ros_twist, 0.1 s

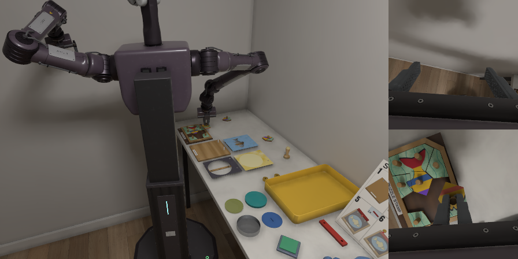R 393 -243 908, 33 -1 -94, 0 -100 1, 11. L 335 482 1378, 54 15 -83, 37 -92 8, 110. Base. Camera -1051 -100 1668, 87 -4 -48, -7 -100 -4

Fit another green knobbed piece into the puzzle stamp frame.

right_twist: {linear: {x: -0.079, y: 0.127, z: -0.082}, angular: {x: 0.00, y: 0.00, z: 0.00}}
right_gripper: {position: 0.000}
left_twist: {linear: {x: -0.002, y: 0.004, z: -0.001}, angular: {x: 0.00, y: 0.00, z: 0.00}}
left_gripper: {position: 0.110}
cmd_vel: {linear: {x: 0.000, y: 0.000}, angular: {z: 0.00}}
